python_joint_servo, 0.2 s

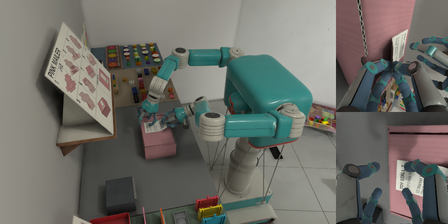R joints 96 27 -75 71 76 -81 -71, 599 -44 904, 35 0 -94, -68 69 -25, 57, tips 0 -35 123, 35 0 123, 0 35 123, -35 0 123. L joints 98 20 -95 109 28 -88 -13, 500 -35 882, 87 -11 -48, 39 76 52, 2, tips 0 8 122, 8 0 123, 0 -8 121, -7 0 123. Torso joints 343. Base. Camera 659 878 1721, -15 -75 -64, -98 19 0
right.servo_j([1.673, 0.469, -1.306, 1.236, 1.334, -1.414, -1.245])
right.gripper.move(0.057)
right.move_thumb(0.000, -0.035, 0.123)
right.move_index(0.035, 0.000, 0.123)
right.move_middle(0.000, 0.035, 0.123)
right.move_ring(-0.035, 0.000, 0.123)
left.servo_j([1.708, 0.354, -1.650, 1.898, 0.484, -1.540, -0.221])
left.gripper.move(0.002)
left.move_thumb(0.000, 0.008, 0.122)
left.move_index(0.008, 0.000, 0.123)
left.move_middle(0.000, -0.008, 0.121)
left.move_ring(-0.007, 0.000, 0.123)
torso.move(0.343)
base.move(0.000, 0.000, 0.000)

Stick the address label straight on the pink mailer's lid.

right.servo_j([1.658, 0.427, -1.317, 1.212, 1.310, -1.395, -1.226])
right.gripper.move(0.056)
left.servo_j([1.709, 0.354, -1.649, 1.899, 0.485, -1.541, -0.221])
left.gripper.move(0.000)
left.move_thumb(0.000, 0.003, 0.120)
left.move_index(0.004, 0.000, 0.121)
left.move_middle(0.000, -0.005, 0.119)
left.move_ring(0.000, 0.000, 0.119)
